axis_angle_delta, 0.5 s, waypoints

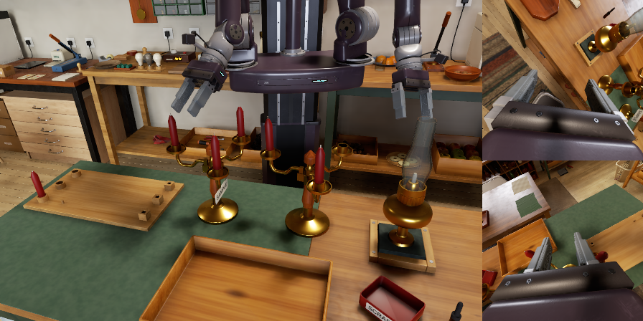R 463 -287 337, 67 -45 -60, -57 -82 -2, 45. L 301 313 235, 55 5 -83, 43 -87 24, 94. Base. Camera 1247 -93 633, -87 -8 -49, -6 100 -5

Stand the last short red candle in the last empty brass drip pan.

right position: -4.6 -17.4 -3.8; rotation: -0.03 0.01 -1.00 15.7
left position: 0.0 0.0 0.0; rotation: 0.86 -0.04 0.51 0.1
base: 0.0 0.0 0.0
